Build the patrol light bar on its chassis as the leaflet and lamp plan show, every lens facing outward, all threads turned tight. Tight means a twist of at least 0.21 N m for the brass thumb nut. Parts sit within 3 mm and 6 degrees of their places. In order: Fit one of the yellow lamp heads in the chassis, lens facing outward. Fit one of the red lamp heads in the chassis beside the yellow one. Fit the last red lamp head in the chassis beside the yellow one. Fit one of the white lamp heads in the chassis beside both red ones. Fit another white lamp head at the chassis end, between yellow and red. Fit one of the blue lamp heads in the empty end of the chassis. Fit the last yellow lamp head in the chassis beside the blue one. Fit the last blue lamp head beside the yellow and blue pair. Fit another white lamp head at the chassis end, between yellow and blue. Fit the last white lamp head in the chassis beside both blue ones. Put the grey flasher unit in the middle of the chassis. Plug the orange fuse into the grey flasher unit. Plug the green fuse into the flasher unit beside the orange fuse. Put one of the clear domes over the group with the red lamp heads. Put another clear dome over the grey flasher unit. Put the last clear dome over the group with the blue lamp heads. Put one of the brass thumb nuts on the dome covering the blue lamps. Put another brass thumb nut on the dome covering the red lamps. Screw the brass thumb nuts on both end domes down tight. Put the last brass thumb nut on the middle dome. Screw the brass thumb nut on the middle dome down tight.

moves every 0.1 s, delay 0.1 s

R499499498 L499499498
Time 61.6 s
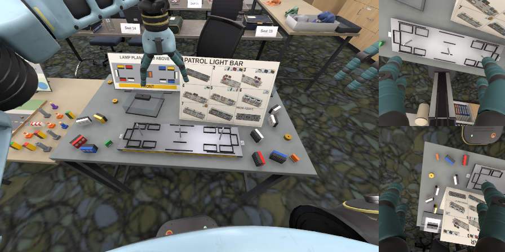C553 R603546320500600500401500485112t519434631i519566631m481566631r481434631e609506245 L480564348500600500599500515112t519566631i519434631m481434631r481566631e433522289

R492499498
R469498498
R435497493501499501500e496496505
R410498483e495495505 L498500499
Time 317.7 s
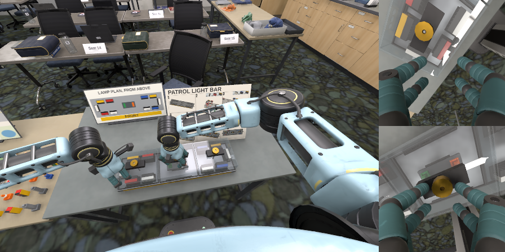C553 R484642312500600500597500477036t518474631i519527631m481526631r481475631e557565312 L434633295500600500565499424043t519530631i519470631m481470631r481529631e376561248

hold
R502499499t501513500i500488500m500488500r500512500
R501499499500504500500
R498499501500524500500t500511500i500487500m500488500r500512500
R495499503500546500500t500503497i500495497m500498498r500502498
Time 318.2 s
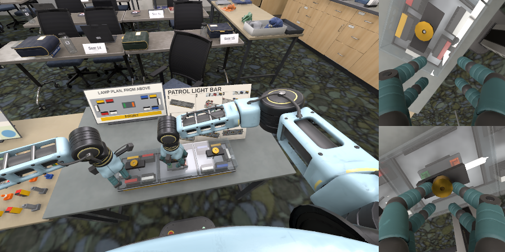C553 R484641312500600500597500475024t519481633i519521632m481517631r481484631e557565312 L434633295500600500565499424043t519530631i519470631m481470631r481529631e376561248

R494500505500563501500t500508495i500487494m500493495r500507495
R494500507500570501500t500514493i500480490m500486492r500513492e494508498
R495499508500572500500
R496499509500573500500t500515495i500479492m500490496r500510496
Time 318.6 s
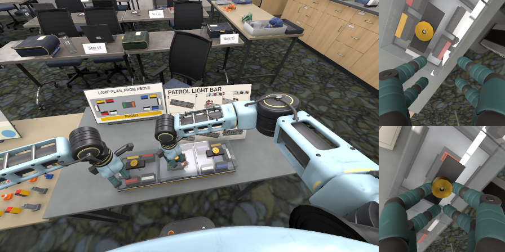C553 R481642314500600500559500419022t518481631i519520631m481507626r481493626e556568311 L435633295500600500565499424043t519530631i519470631m481470631r481529631e376561248

R499499510500573500500
R501499510500574500500
R504499510500573500500e501507498
R506499509500573500500
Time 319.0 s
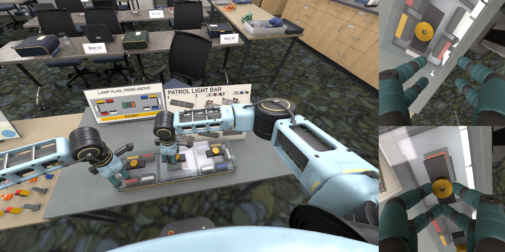C553 R480642318500600500479500402022t518481631i519520631m481506626r481494626e555571310 L435633295500600500565499424043t519530631i519470631m481470631r481529631e376561248

R508499508501573499500
R509499506500574499500
R511499504500574500500
R512499502500574500500e511508497
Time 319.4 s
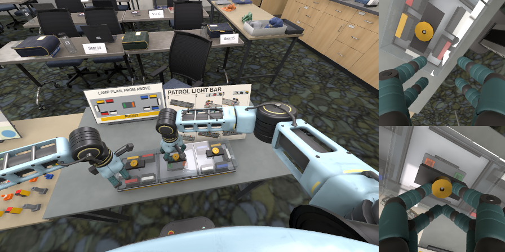C553 R483642321500600500413500451022t518481631i519520631m481506626r481494626e557574309 L434633295500600500565499424043t519530631i519470631m481470631r481529631e376561248

R512499500500573500500
R512499498500573500500
R512499495500573500500
R511499493500573500500
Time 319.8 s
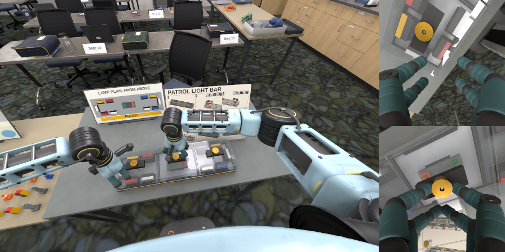C553 R486642321500600500405500532022t518481631i519520631m481506626r481494626e561577308 L434633295500600500565499424043t519530631i519470631m481470631r481529631e376561248

R509499491500574500500e509512494
R507499490500574500500
R505499489500574500500
R503499488500573500500
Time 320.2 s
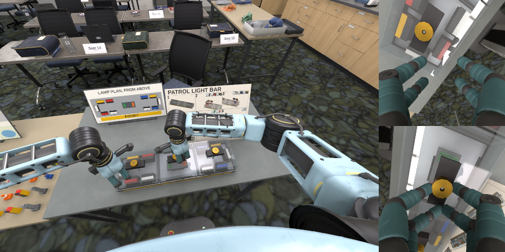C553 R489642319500600500461500592022t518481631i519520631m481506626r481494626e564581306 L434633295500600500565499424043t519530631i519470631m481470631r481529631e376561248

R500499488500573500500
R498499488500573500500e497516491
R496499489500574500500
R494499490500574500500
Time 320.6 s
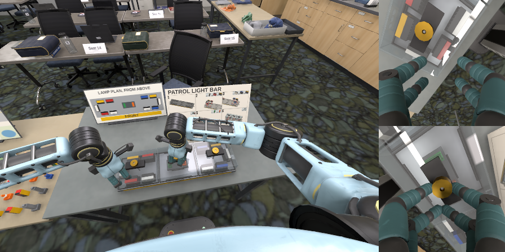C553 R489642315500600500543500590022t518481631i519520631m481506626r481494626e565587303 L434633295500600500565499424043t519530631i519470631m481470631r481529631e376561248

R492499492500574500500
R491499494500570500500e488517488
R494499496500550500500i499478491
hold
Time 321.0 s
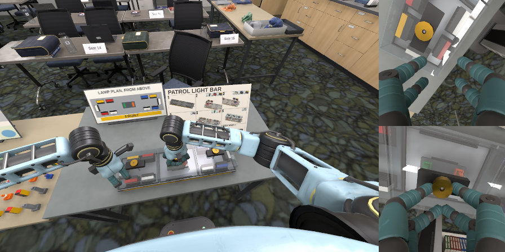C553 R486642313500600500595500530022t518481631i519520631m481506626r481494626e562593299 L434633295500600500565499424043t519530631i519470631m481470631r481529631e376561248

hold
hold
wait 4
R502499499
hold
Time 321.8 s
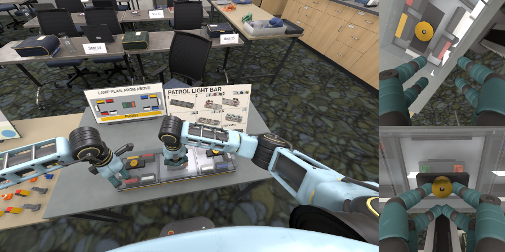C553 R486642312500600500599500516022t518481631i519520631m481506626r481494626e560595297 L435633295500600500565499424043t519530631i519470631m481470631r481529631e376561248

hold
Rt500507498i499489497m500496499r500503499
R503499499500497500500t499500500i500501500m500501500r500501500
R506499501500477501500t500498500i500502500m500502500r500498500
R509499502500455501500t500496500i500504500m500504500r500496500
R510499504501438501500t501494500i500507500m500511502r500488502
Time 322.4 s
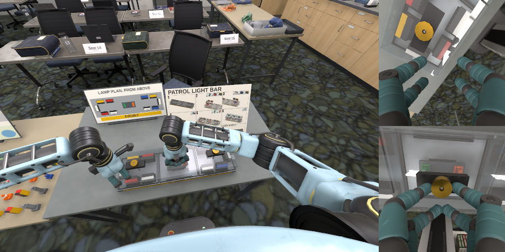C553 R487642313500600500596500529027t518479631i519522631m481508627r481493627e561594298 L435633295500600500565499424043t519530631i519470631m481470631r481529631e376561248

R510499506500430500500t501494500m500514503r500486503e510480514
R509499508500428500500t500497500i500502500m500513503r500487503e508478514
R507499510500427500500m500509502r500491502e506478513
R505499511500427500500t500501500m500506502r500494502e503480511
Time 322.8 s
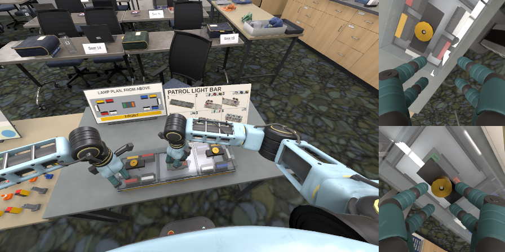C553 R489642315500600500547500588038t518473631i519527631m481521630r481479630e564588302 L434632295500600500565499424043t519530631i519470631m481470631r481529631e376561248

R502499511500427500500e500482510
R499499510500427500500e497483509
R497499509500427500500m500501500e494484509
R495499509500427500500r500499500
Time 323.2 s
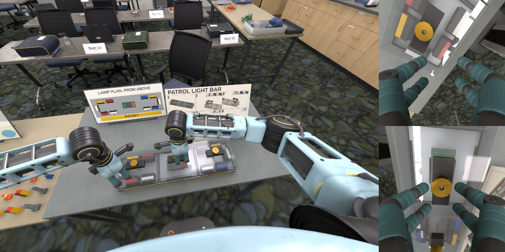C553 R489642319500600500465500594036t519474631i519526631m481525631r481475631e565582305 L434633295500600500565499424043t519530631i519470631m481470631r481529631e376561248

R493499508500427501500
R492499506500427500500
R490500503500427500500
R490499501500426500500
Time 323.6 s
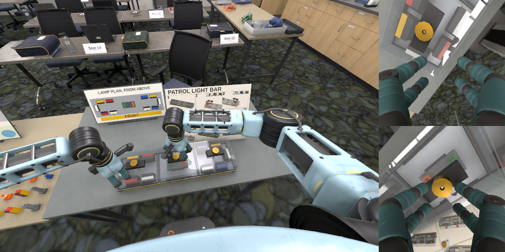C553 R487641321500600500407500537036t519474631i519526631m481526631r481474631e562578307 L434633295500600500565499424043t519530631i519470631m481470631r481529631e376561248

R489499499500427500500e487487505
R490499496500427500500e488487505
R491499494500427500500e489488504
R492500491500426500500e491491503
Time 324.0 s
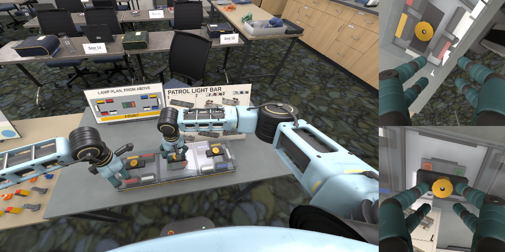C553 R483641321501600500411501455036t519474631i519526631m481526631r481474631e558574309 L434633295500600500565499424043t519530631i519470631m481470631r481529631e376561248

R494499490500426500500e493492502
R496499489500427501500e495493502
R498499488500427500500e497492502
R501500488500427500500e497490503
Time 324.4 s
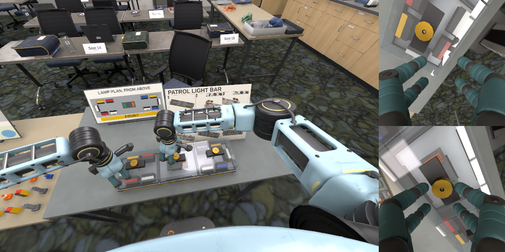C553 R481641318500600500475500403036t519474631i519526631m481526631r481474631e556571310 L434633295500600500565499424043t519530631i519470631m481470631r481529631e376561248

R503500487500427500500
R505499489500427500500
R508499489500427500500
R510499491500427500500
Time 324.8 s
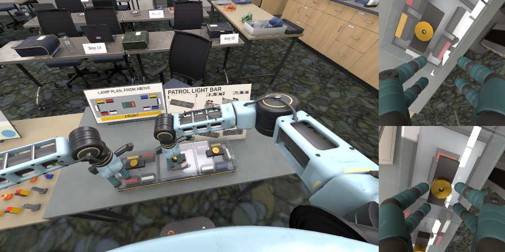C553 R481641315500600501555500417036t519474631i519526631m481526631r481474631e555568311 L434633295500600500565499424043t519530631i519470631m481470631r481529631e376561248

R510500493500431500500
R508500496500450500500
hold
hold
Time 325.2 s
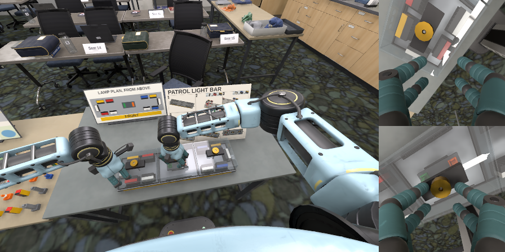C553 R484641313500600501596500473036t519474631i519526631m481526631r481474631e558566312 L434632295500600500565499424043t519530631i519470631m481470631r481529631e376561248

R501499499500497500500
hold
hold
hold
Rt500513500i500487500m500488500r500512500
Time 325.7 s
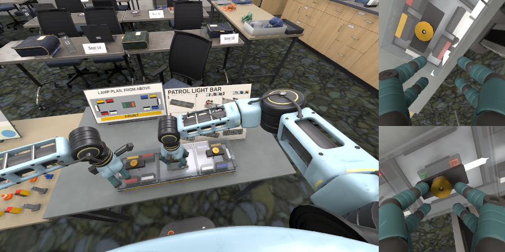C553 R484641313500600500597500478036t519474631i519526631m481526631r481474631e558565312 L434633295500600500565499424043t519530631i519470631m481470631r481529631e376561248

R501500499499505500500
R498500500499524500500t500512500i500488500m500488500r500512500e496500500
R495500502500546500500t500504497i500494497m500498498r500502498
R494501504500562500500t500509495i500486494m500493496r500507496
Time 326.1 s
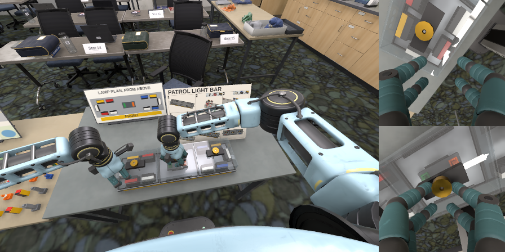C553 R483641313500600500593500464025t519480633i519521633m481514631r481485631e558565312 L435633295500600500565499424043t519530631i519470631m481470631r481529631e376561248

R494501506500570500500t500514493i500478489m500487492r500513492
R495500509500573500500t500515494m500487493
R496499510500573500500t500517494i500478490m500489495r500511495
R499499510500573500500i500478491m500493498r500507498e498507498
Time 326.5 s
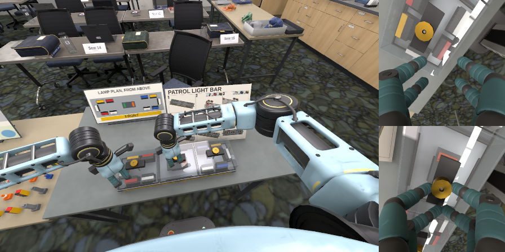C553 R481642315500600500541500409023t518480631i519520631m481506626r481494626e556568311 L435633295500600500565499424043t519530631i519470631m481470631r481529631e376561248

R502499510501573500500t500516495i500477491
R504499510501574500500
R506499510501574500500
R508499508500574500500
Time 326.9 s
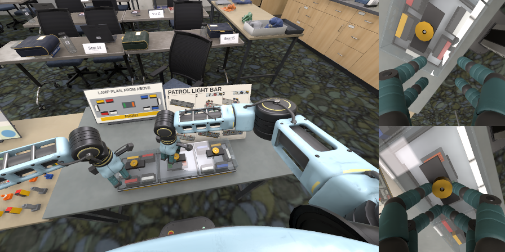C553 R481642319500600500459500409023t518481631i519520631m481506627r481494627e556571310 L435633295500600500565499424043t519530631i519470631m481470631r481529631e376561248

R510499507500573500500e507507498
R511499505500573500500
R512499503500573500500
R513499500500573500500
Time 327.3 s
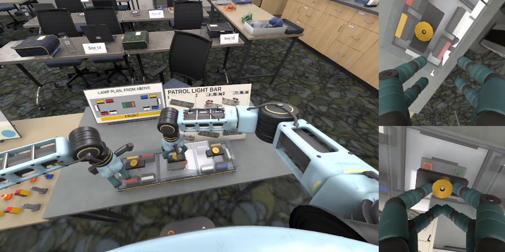C553 R484642321500600500405500470023t518481631i519520631m481506627r481494627e558574309 L434632295500600500565499424043t519530631i519470631m481470631r481529631e376561248

R513500498500573500500
R512499496500573500500e511510495
R511499494500574500500e510510495
R510499492500574500500e509511494
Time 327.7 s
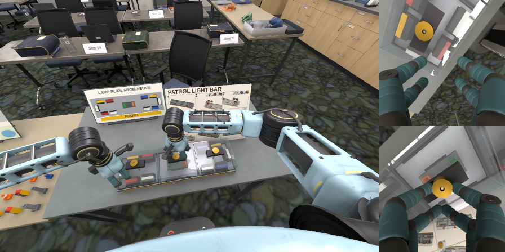C553 R488642321500600500414500551023t518481631i519520631m481506627r481494627e562578308 L434632295500600500565499424043t519530631i519470631m481470631r481529631e376561248

R508500490500574500500e507514493
R506500489500573500500e505515492
R504500488499573500500
R502499488499573500500
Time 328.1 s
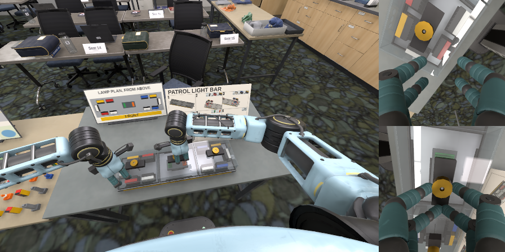C553 R490642318500600500481500598023t518481631i519520631m481506627r481494627e565582306 L434632295500600500565499424043t519530631i519470631m481470631r481529631e376561248

R499499489500574500500
R497499489500574500500
R495500490500574500500e492517489
R493500492500573500500e490516489
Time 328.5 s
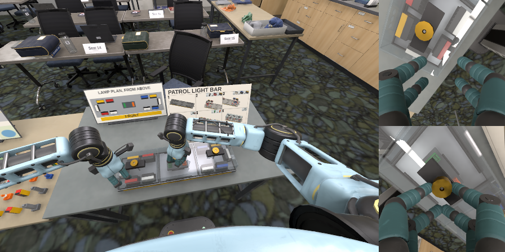C553 R489642314500600500561500579023t518480631i519520631m481506627r481494627e565588302 L435633295500600500565499424043t519530631i519470631m481470631r481529631e376561248

R492500494500569500500e488516489
R495500496500550500500e491512492
R498500498500528500500
hold
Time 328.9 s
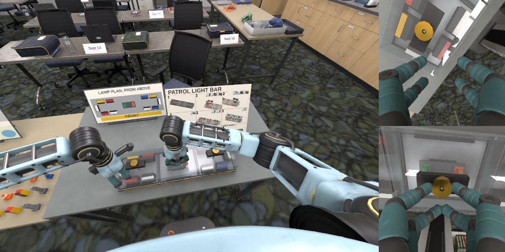C553 R486642313500600500598500521023t518480631i519520631m481506627r481494627e562594298 L435633295500600500565499424043t519530631i519470631m481470631r481529631e377561249

hold
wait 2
Rt500508497i500488496m500497498r500503498
R503499499500495500500t500499500i500499500m500501500r500501500
R506499500500475500500t500498500i500502500m500502500r500498500
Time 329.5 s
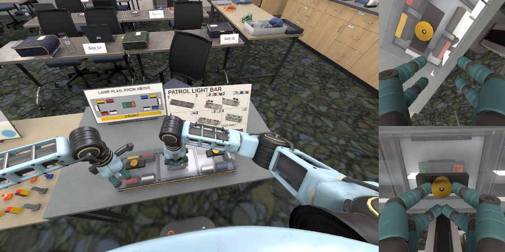C553 R486642313500600500599500515023t518480631i519520631m481506627r481494627e561594298 L435633295500600500565499424043t519530631i519470631m481470631r481529631e377561249

R509500502500452500500t500497500i500505500m500504500r500496500
R510500504500435500500t500494500i500508500m500512502r500488502
R510499506500428500500t500493500i500505500m500514503r500486503e510480513
R508499508500425501500t500496500m500513503r500487503e509478513
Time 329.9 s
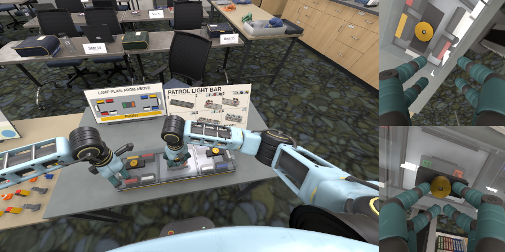C553 R488642313500600500584500555032t518476631i519524631m481511627r481489627e563591300 L434633295500600500565499424043t519530631i519470631m481470631r481529631e376561248

R506499510500424501500t500501499m500509502r500491502e506478513
R504499511500424501500r500494501
R502499512500424500500t500502500m500503501
R499499511500424500500
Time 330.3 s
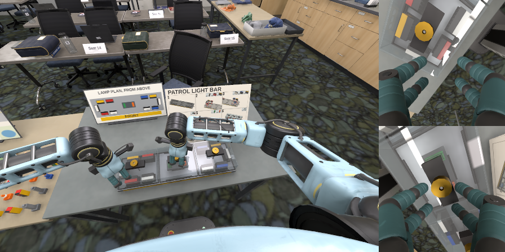C553 R490642317500600500512500599037t518473631i519527631m481524630r481476630e565585304 L434633295500600500565499424043t519530631i519470631m481470631r481529631e376561248

R496500510500424500500
R494499508500424500500m500501500e491484508
R492499507500424500500e489484508
R491499505500424500500e488485507
